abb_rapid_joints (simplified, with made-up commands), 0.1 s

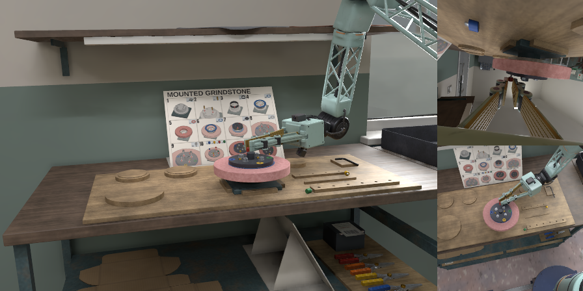R joints -4 55 110 74 90 14, 641 365 121, -32 94 -7, -95 -32 0, 12. Torso joints 25. Base. Camera -510 732 381, 95 -21 -21, -23 -97 -3
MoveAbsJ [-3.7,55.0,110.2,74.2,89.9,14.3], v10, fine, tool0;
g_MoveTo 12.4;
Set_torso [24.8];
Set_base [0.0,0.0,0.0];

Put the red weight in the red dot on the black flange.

MoveAbsJ [-3.7,55.5,110.1,74.3,89.8,13.9], v50, fine, tool0;
g_MoveTo 0.2;
Set_base [-0.1,0.0,0.0];
